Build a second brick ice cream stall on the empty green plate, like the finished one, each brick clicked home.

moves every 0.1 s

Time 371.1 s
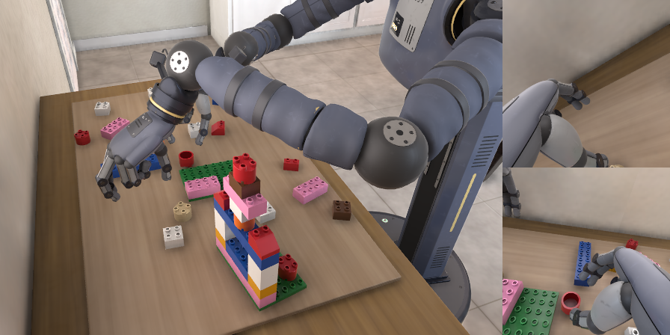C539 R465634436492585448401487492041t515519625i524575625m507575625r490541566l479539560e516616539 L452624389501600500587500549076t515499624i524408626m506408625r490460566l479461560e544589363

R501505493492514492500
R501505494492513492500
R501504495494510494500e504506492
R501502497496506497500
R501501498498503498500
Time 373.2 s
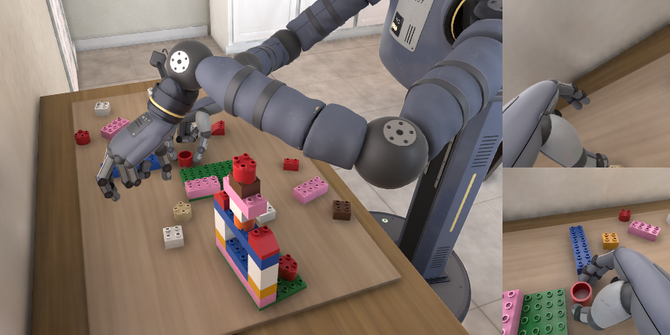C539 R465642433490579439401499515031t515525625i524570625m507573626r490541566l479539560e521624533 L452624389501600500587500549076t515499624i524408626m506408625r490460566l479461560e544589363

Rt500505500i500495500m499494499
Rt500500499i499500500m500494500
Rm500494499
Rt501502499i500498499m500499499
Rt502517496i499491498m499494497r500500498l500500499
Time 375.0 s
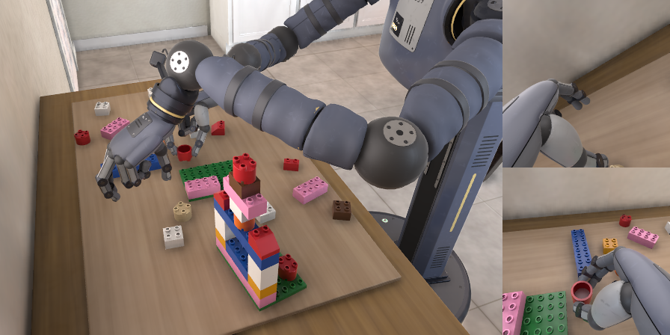C539 R465639433492582443401500513024t515529624i524568625m506568625r490542557l478541551e519621532 L452624389501600500587500549076t515499624i524408626m506408625r490460566l479461560e544589363

R496487503515494498500r499501499
R494489506517493499500e482474493
R493491509517492499500i498484495
R492493512518493499500
R492494514518493500500
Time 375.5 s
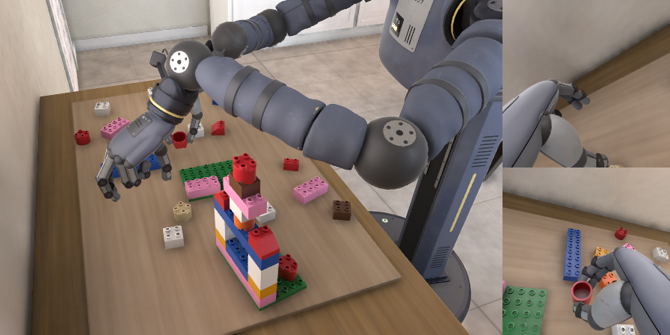C539 R462634439500596473400500499024t515529624i524568625m506568625r489543556l478542551e511608528 L452624389501600500587500549076t515499624i524408626m506408625r490460566l479461560e544589363

R491495516518492500500
R490497518517492500500
R489499520517493501500
R489499521518493502500
R489499521518493503500
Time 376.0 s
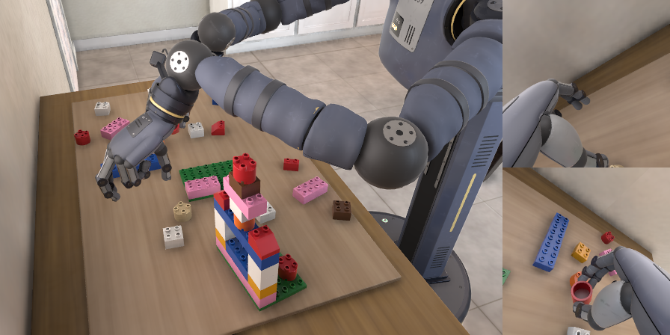C539 R456633450499600506401500484024t514529624i524568625m506568625r489543556l478542551e507599528 L452624389501600500587500549076t515499624i524408626m506408625r490460566l479461560e544589363

R489500521517493503500
R489501521517492503500e495486504
R490501521517492504500
R490501520517493505500
R491502519517493505500
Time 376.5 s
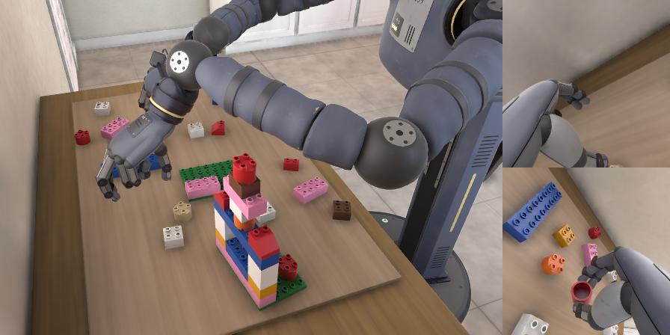C539 R450633463489593536404500471024t514529624i524568625m506568625r489543556l478542551e504593529 L452624389501600500587499549076t515499624i524408626m506408625r490460566l479461560e544589363

R492503518517493505500
R493505516517493505500
R494506514516493506500
R496508511516492507500
R497509509516492507500
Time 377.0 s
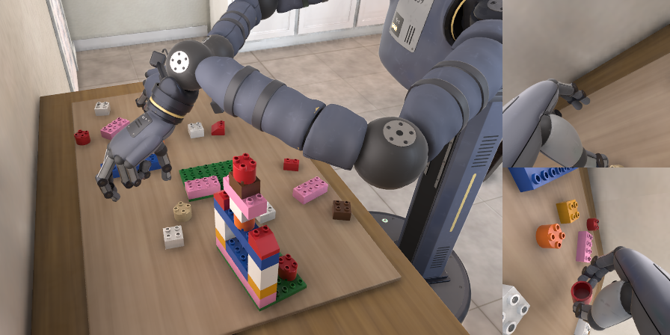C539 R446635471474577558409500459024t514529624i524568625m506568625r489543556l478542551e504591530 L452624389501600500587500549076t515499624i524408626m506408625r490460566l479461560e544589363

R498511506514493506500
R500513503512494506500e500501495
R501514501509496505500
R500513500505498503500
R500511500
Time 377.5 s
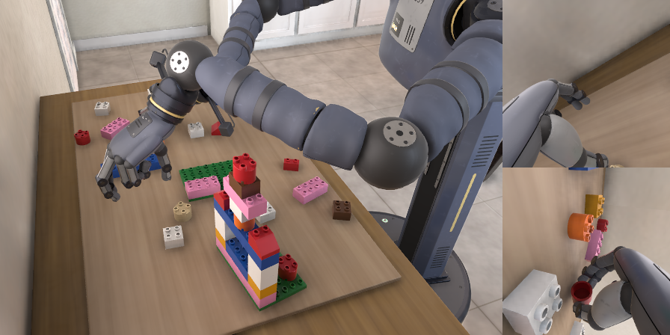C539 R445642473461561569413500451024t514529624i524568625m506568625r489543556l478542551e504593528 L452624389501600500587500549076t515499624i524408626m506408625r490460566l479461560e544589363

hold
Rt505527490i498483495m499487495
R500502501t506531488i498482494m499485494
Rt506534486i497480493m499483493
Rt503518494i498490497m500491497
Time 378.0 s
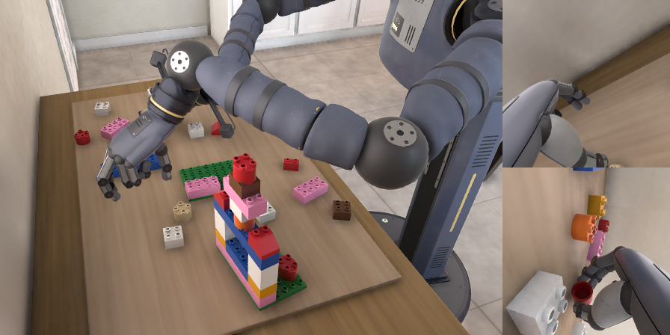C539 R445642473461561569413500451024t514529624i523568625m505567625r489543556l478542551e504593528 L452624389501600500587500549076t515499624i524408626m506408625r490460566l479461560e544589363

Rt499500500i500501500m501500500
Rt500498500i501502500m501502500
R500502501t500498500i500503500m500503500
Rt500497500i500503500m500504500
R500501501500500499500t501491500i500508500m500508500r500499502l500499501
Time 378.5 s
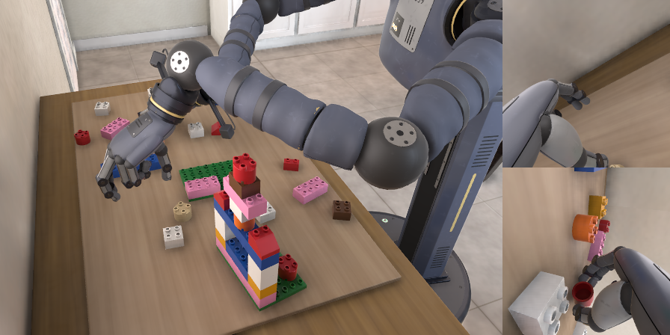C539 R445643473461561569413500451032t513524624i523570625m506572625r489543556l478542551e504593528 L452624389501600500587500549076t515499624i524408626m506408625r490460566l479461560e544589363

R499500501498500498500t501491500i500510500r501497503l501497503
R499499501495500497500t501494500i501511500m500503500r500498506l501498505
R499498502491500495500t501498500i501509500r500499504l501499503
R499498503488500493500r500500503l500500502
R498497503485500492500r500500502l500500502
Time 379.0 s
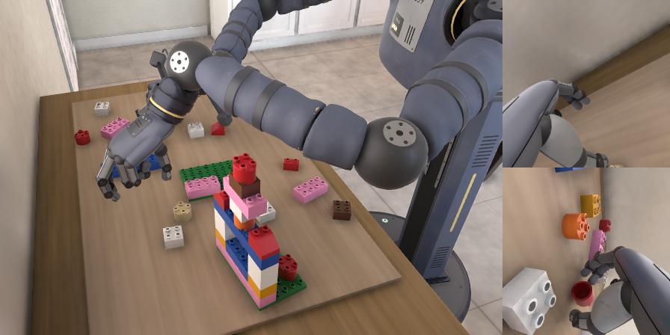C539 R445642473467574559413500450047t515517624i524582625m506577625r490540562l478539556e504593533 L452624389501600500587500549076t515499624i524408626m506408625r490460566l479461560e544589363

R498497503484500492500i500498500r500500502
R498497503484500491500i500494500r500500502l501500502
R499498503484499491500r500500502l501500502e502499519
R499498503484499491500r500500502
R498498503484500492500r500500502l500500502
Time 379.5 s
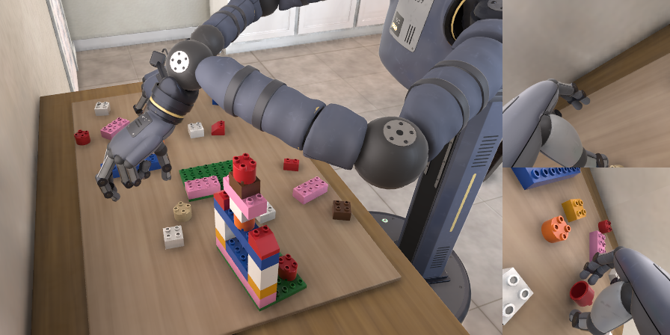C539 R444642474481592533414500450045t515517624i524577625m506577625r490540565l479539559e506594544 L452624389501600500587500549076t515499624i524408626m506408625r490460566l479461560e544589363

R498498503484500491500l500500501
R498499504484500491500
R498499504484500491500
R498499504485500491500
R498500503485499491500
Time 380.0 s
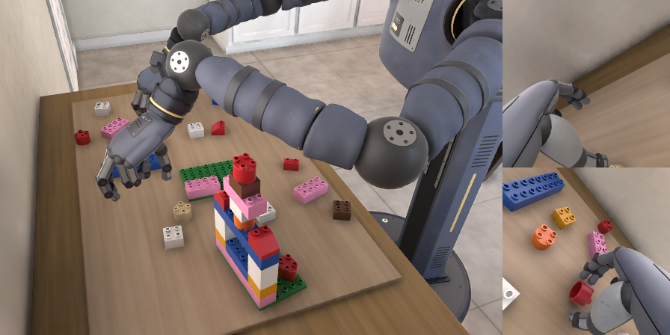C539 R444642474498600505414501449045t515517624i524577625m506577625r490540566l479539560e508596552 L452624389501600500587500549076t515499624i524408626m506408625r490460566l479461560e545589363

R498500503484499492500
R498500504484500492500
R498500504484500491500
R498501504484500491500e505505508
R498501503484500491500
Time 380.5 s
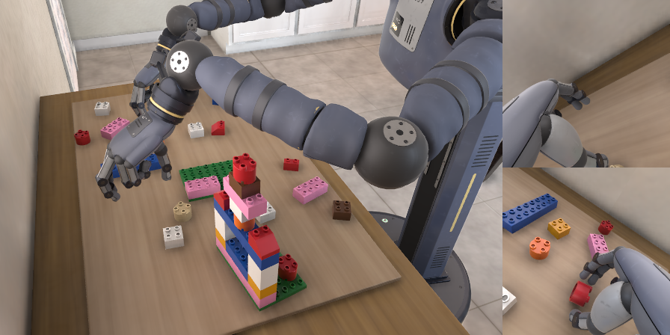C539 R443642475514596476414500449045t515517624i524577625m506577625r490540566l479539560e512600558 L452624389501600500587500549076t515499624i524408626m506408625r490460566l479461560e545589363

R498502503484500491500
R498502503484500491500
R498502503484500491500
R498502503484500491500
R499502503485500491500
